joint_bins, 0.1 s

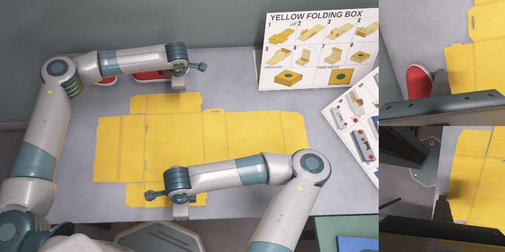R joints 79 16 -95 139 -95 92 9, 301 -45 29, -12 -7 -99, 90 41 -14, 0. L joints 85 25 -93 80 78 -83 -9, 725 150 29, 13 6 -99, -90 -41 -14, 0. Torso joints 647. Base. Camera 200 -139 1080, 34 17 -93, 39 -92 -3

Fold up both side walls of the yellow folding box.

127 128 127 128 126 128 127 0 127 128 128 127 127 129 128 0 128 128 128 128
